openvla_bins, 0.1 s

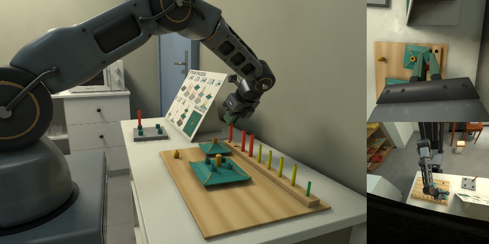R 162 -11 781, -28 63 72, 88 -14 46, 11. Base. Camera 320, 0 -96 -27

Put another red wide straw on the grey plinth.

112 122 134 128 128 128 0 128 128 128
